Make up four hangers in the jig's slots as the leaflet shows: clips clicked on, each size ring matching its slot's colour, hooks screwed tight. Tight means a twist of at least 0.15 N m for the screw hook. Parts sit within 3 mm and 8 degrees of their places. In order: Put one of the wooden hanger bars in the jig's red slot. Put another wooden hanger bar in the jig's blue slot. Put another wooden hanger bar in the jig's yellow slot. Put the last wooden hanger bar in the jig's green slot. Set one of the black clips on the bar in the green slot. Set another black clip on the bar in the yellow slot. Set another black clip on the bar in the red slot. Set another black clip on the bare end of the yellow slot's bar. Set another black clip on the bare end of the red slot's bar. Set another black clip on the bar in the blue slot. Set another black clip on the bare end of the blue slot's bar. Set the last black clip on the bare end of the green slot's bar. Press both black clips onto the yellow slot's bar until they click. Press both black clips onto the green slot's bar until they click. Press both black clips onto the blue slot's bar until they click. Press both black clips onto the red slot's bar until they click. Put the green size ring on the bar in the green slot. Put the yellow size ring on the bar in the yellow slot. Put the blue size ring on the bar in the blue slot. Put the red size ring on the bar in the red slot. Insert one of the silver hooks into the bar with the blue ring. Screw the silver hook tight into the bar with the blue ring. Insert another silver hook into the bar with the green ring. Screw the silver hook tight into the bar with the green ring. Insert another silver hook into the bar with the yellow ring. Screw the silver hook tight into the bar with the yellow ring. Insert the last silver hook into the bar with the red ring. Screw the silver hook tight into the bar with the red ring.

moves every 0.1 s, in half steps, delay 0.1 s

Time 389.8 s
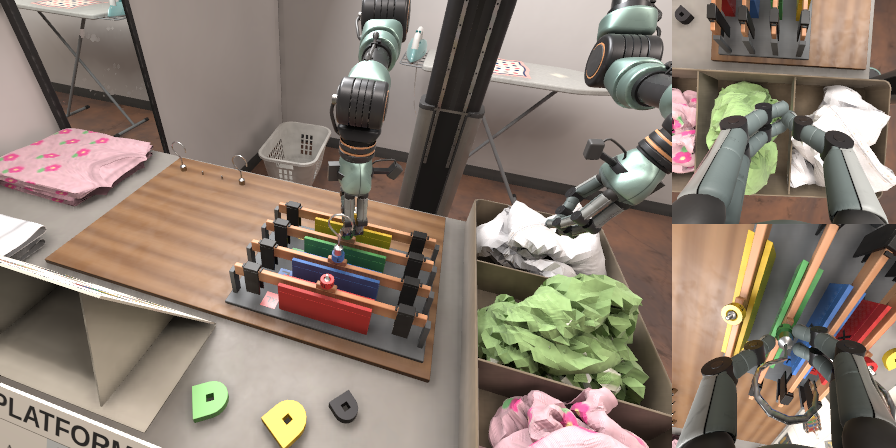C540 R512609380500600500537500407018t500482645i512517647m488517646e527533457 L598588361460591511528501596000t500506644i512497646m488497646e641542432

R500496502500386500500
R500498502500386500500
R500498502500390500500
R500498502500388500500
R500498502500386500500t500505500i500495500m500496500
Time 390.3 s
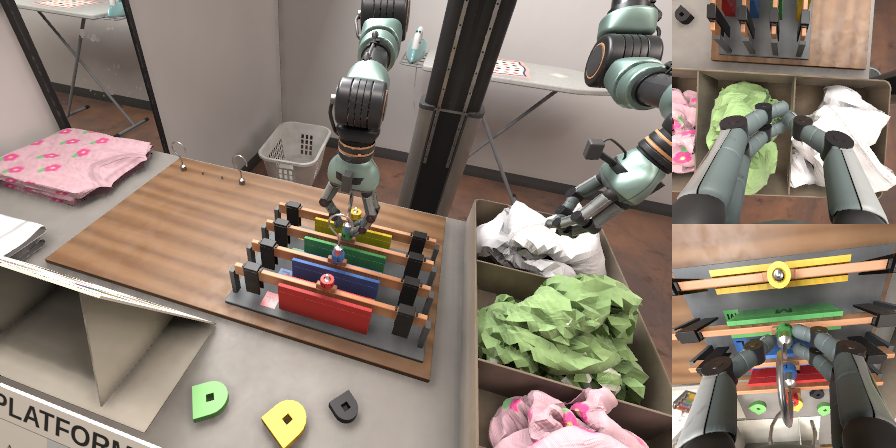C540 R512609379500600500597500477018t500482645i512517647m488517646e527533456 L598588361460591511528501596000t500506644i512497646m488497646e641542432

R500496502500386500500
R500496502500388500500i500495500m500496500
R500496502500388500500t500499500i500495500m500495500
R502498502498394500500t500499500i500499500
R502498502498430500500m500495500
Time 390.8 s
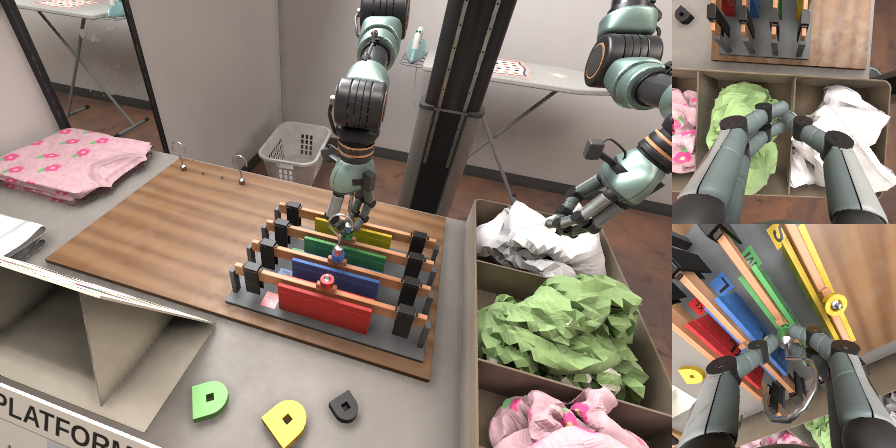C540 R512609379500600500559500580010t500485646i512512647m488512647e527532455 L598588361460591511528501596000t500506644i512497646m488497646e641542432

R500498502500478502500t500504499i500497499m500499499
R498496504500538502500t500511496i500492497m500494497
R498496504500588500500t500513495i500490496m500493496
R498498506500608498500
R498496506498612500500m500492496
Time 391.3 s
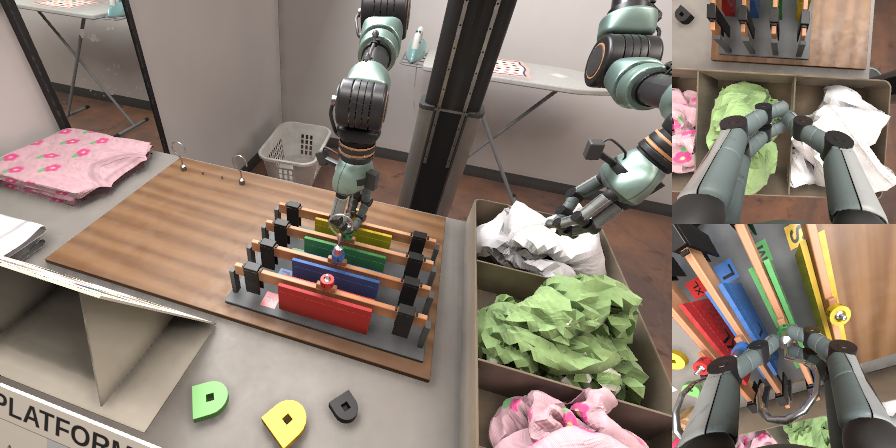C540 R512609379500600500568500573006t500487645i512510646m488510646e527532455 L598588361460591511528501596000t500506644i512497646m488497646e641542432

R498496506500614500500m500492497
R500496506500612500500
R500496506500612500500
R502498506500612500500
R502498506500612500500
